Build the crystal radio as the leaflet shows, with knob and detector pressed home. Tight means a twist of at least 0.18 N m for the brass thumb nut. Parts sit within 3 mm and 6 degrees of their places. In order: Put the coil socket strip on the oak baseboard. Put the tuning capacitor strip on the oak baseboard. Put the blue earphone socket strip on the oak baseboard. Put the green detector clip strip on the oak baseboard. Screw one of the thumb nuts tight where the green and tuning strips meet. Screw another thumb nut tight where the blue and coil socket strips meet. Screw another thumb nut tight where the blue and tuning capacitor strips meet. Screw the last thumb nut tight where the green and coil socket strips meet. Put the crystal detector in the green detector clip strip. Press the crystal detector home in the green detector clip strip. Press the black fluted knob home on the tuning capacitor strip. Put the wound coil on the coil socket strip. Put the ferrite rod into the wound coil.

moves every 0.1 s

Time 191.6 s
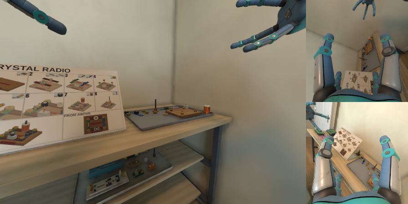C509 R562461321408508538538540584126t500427623i572500623m500572623r428500623e627525285 L474462286569508572568529433126t500573623i573500623m500427623r427500623e384502229 E470508

R500499499 L500499499
E490507
E466525
E438545
E422557
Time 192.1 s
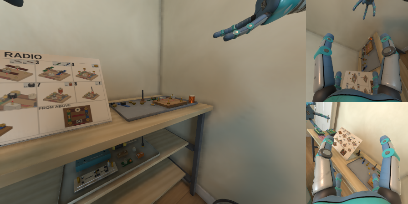C515 R546458328403508523524540589126t500427623i572500623m500572623r428500623e616522304 L465459281556508582578529444126t500573623i573500623m500427623r427500623e385499210 E461515

E427553
E452535
hold
hold
hold
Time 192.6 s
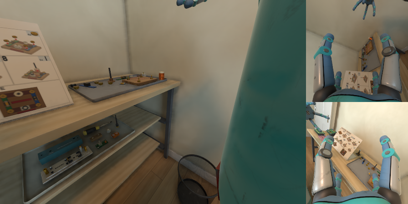C524 R524455335400508502505540592126t500427623i572500623m500572623r428500623e597519326 L455456272538508592588529462126t500573623i573500623m500427623r427500623e391495186 E449524

hold
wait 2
R493504501500500498500t500505500i495500500m500495500r505500500
R484510503499500494500t500512500i488500500m500488500r512500500
R473518506498499490500
R464524507497499488500t500510499i490500499m500490499r510500499
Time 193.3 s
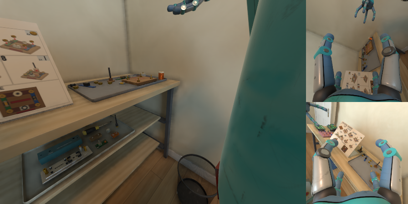C524 R515461337402518500508541591109t500438623i561500624m500561624r439500624e597516328 L455456272537508592588529462126t500573623i573500623m500427623r427500623e391495186 E449524

R459528508497499486500t500507499i490500499m500490499r510500499
R457529509497499485500t500506500i489500500m500489500r511500500
R455530509496500484500t500505500i488500500m500488500r512500500
R454530509496500484500t500505500i487500500m500487500r513500500
R455529509497500485500t500507500i488500500m500488500r512500500
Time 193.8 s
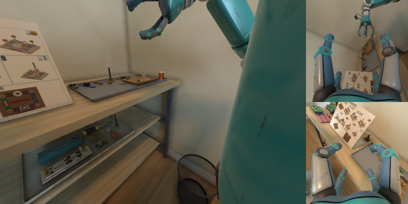C524 R491478342411545496519544588084t500447623i545500623m500545623r455500623e594502339 L455456272537508592588529462126t500573623i573500623m500427623r427500623e391495186 E449524

R455530509497500485500t500508500i488500500m500488500r512500500
R456530509497500485500t500509500i490500500m500490500r510500500
R457529510497500485500t500509500i495500500m500495500r505500500e458479523
R462524508497500487500t500511500i496500500m500496500r504500500e455492518
R469519506498500489500t500503500i494500499m500494499r506500499
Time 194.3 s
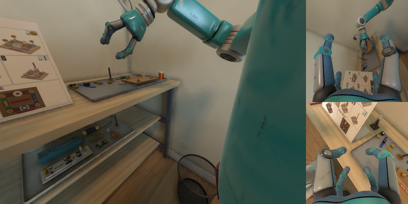C524 R469495347426567493529542586060t500461623i535500623m500535623r465500623e576490351 L455456272537508592588529462126t500573623i573500623m500427623r427500623e391495186 E449524

R480512503499500493500t500514497i476500492m500476492r524500492
R489506501499500496500t500505500i499500500m500499500r501500500
R496501501t500514497i486500495m500486495r514500495
Rt500498501i511500503m500511503r489500503
hold
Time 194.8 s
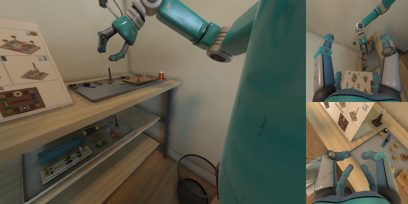C524 R464498348430571492532541585040t500471622i524500621m500524621r476500621e567490353 L455456272537508592588529462126t500573623i573500623m500427623r427500623e391496185 E449524

Ri511500503m500511503r489500503
hold
hold
R501498499
R502497499
hold
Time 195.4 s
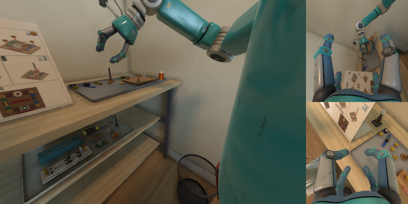C524 R464497347430571492532541585053t500467623i533500623m500533623r467500623e568490353 L455456272537508592588529462126t500573623i573500623m500427623r427500623e391495185 E449524

hold
hold
R500496499 L501496500
R500490499e502488500 L501490499e501492500
R501482500e504477500 L501482499e502484498
R502474500e504471499 L502475499e502477498
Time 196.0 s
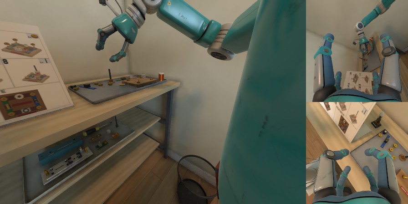C524 R464496347430571492532541585053t500467623i533500623m500533623r467500623e568488353 L455455272537508592588529462126t500573623i573500623m500427623r427500623e391495186 E449524

R501472499e502471499 L502472499e501474499
R500473499e501472500 L500473500e501474498
R500476500e502475499 L500477500e501478497
R501478500e502476499 L501478499e502479497
R501479500e502476499 L501478499e502480497
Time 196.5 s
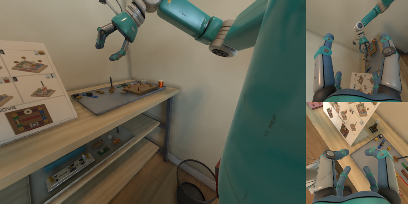C524 R464496348430571492531541585053t500467623i533500623m500533623r467500623e569486353 L455455272537508592588529462126t500573623i573500623m500427623r427500623e392494185 E449524

R500482500e503477499 L500482500e502483496
R500490499e503485499 L500491500e502491496
hold
hold
hold
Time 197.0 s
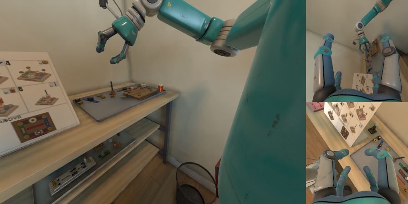C524 R464498348430571492532541585053t500467623i533500623m500533623r467500623e570485352 L454457272537508592588529462126t500573623i573500623m500427623r427500623e393496183 E449524

hold
hold
B502500496
B506500485
B511500468
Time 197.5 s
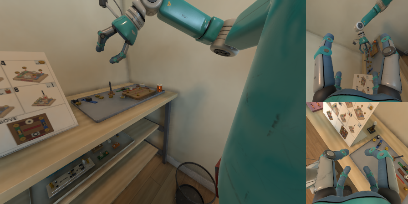C524 R464498348430571492531541585053t500467623i533500623m500533623r467500623e568485353 L454457272537508592588529462126t500573623i573500623m500427623r427500623e393496182 E449524

R502499501 B516499453
B521497443
L500499502 B525496436
B527494436
B527492442
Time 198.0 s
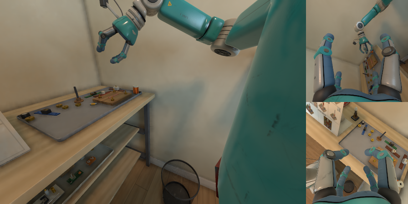C524 R465498348430571492532541585053t500467623i533500623m500533623r467500623e567485353 L455456272537508592588529462126t500573623i573500623m500427623r427500623e395496180 E449524

B526490451
B523488460
B520486469
B516484482
R499499499 L500499498 B512483496
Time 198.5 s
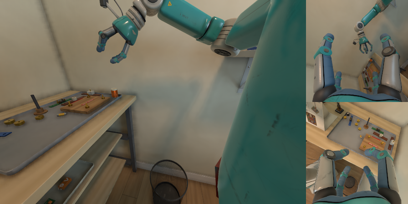C524 R464498348430571492531541585053t500467623i533500623m500533623r467500623e570485352 L454457272537508592588529462126t500573623i573500623m500427623r427500623e393495183 E449524

B508482508
L502498498 B510482518
L502498499 B518483528
B529484549
R496500501 B538485572
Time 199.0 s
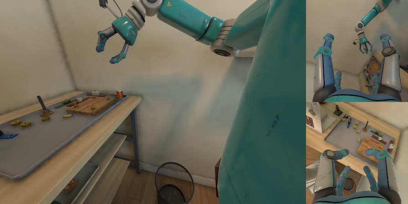C524 R464498348429570492531541585053t500467623i533500623m500533623r467500623e573485350 L454456272537508592588529462126t500573623i573500623m500427623r427500623e393496184 E448524

B545487588
L499499499 B550490597
R499499500 B552494600
B552496599
B549499593
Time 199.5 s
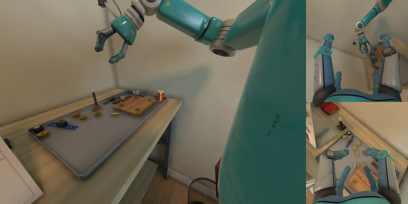C524 R464497347430571492531541585053t500467623i533500623m500533623r467500623e574485349 L454457272537508592588529462126t500573623i573500623m500427623r427500623e393496185 E449524

B543501578
R501499499 B535503558
R502499500 B524505534
R503498499 B512507513
R506497498 L505497498
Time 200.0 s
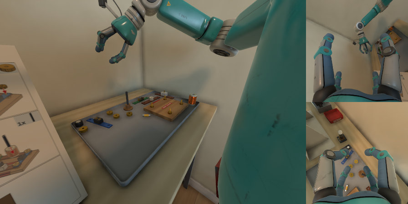C524 R464498347430571492532541585053t500467623i533500623m500533623r467500623e570485352 L454457272538508592588529462126t500573623i573500623m500427623r427500623e393495183 E449524

hold
R501498500
hold
hold
hold
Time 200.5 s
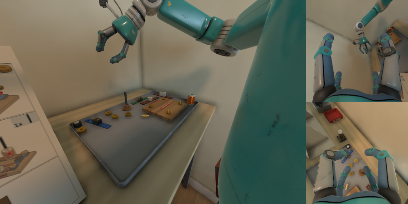C524 R464498348430571492531541585053t500467623i533500623m500533623r467500623e570485352 L455456272537508592588529462126t500573623i573500623m500427623r427500623e392495184 E449524

hold
hold
R505505506500501497500t500502500i497500500m500497500r503500500 L500499500 B500500500
R512512513500501493500t500504500i496500500m500496500r504500500
R518520522499502488500i496500500m500496500r504500500
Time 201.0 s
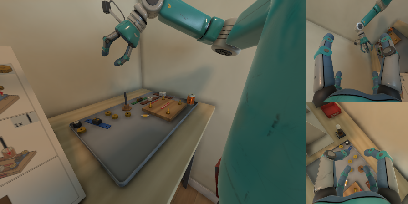C524 R467502352435575492535539585048t500469623i530500623m500530623r470500623e570485352 L454456272537508592588529462126t500573623i573500623m500427623r427500623e392495184 E449524

R523527530499504484500t500504500i496500500m500496500r504500500
R526532535500504482500t500504500i496500500m500496500r504500500
R528534537500504481500t500500501i499500500m500499500r501500500
R529535537500505480500t500508498i487500496m500487496r513500496
R529535538500506480500t500502500i499500500m500499500r501500500
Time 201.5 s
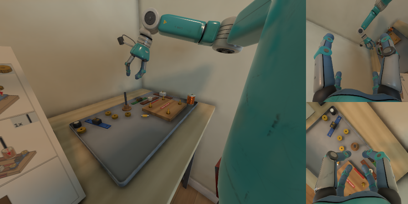C524 R482520371464593496553525581035t500475622i523500622m500523622r477500622e571483352 L454456272537508592588529462126t500573623i573500623m500427623r427500623e392495184 E449524

R529535538501505480500t500508497i489500496m500489496r511500496
R528534537502505481500t500498501i504500502m500504502r496500502
R526533534502505482500
R523530530502504484500
R517525521501503489500
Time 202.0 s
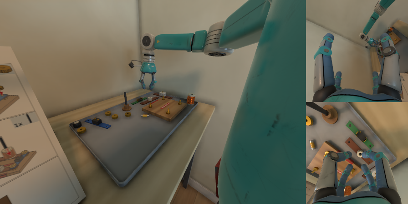C524 R497539389495600499565504576037t500474623i525500623m500525623r475500623e563486353 L454456272537508592588529462126t500573623i573500623m500427623r427500623e393495184 E449524

R510518512501502493500
R505510505
R502502502
hold
hold
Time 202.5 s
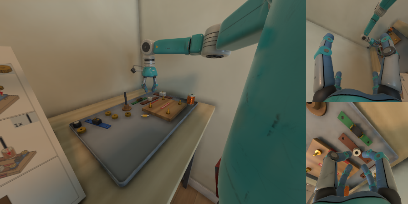C524 R499543392500600500566500575037t500474623i525500623m500525623r475500623e560488353 L454456272537508592588529462126t500573623i573500623m500427623r427500623e392495184 E449524

hold
hold
R501508499
R502518499
R502524499
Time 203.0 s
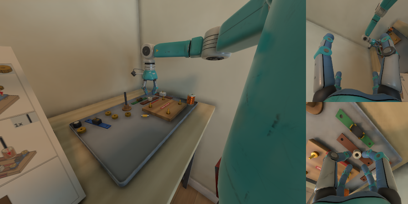C524 R499549392500600500566500575037t500474623i525500623m500525623r475500623e561489353 L454456272537508592588529462126t500573623i573500623m500427623r427500623e392495184 E449524

R502523499
R501520499
R501515499
R500507500
R501501500
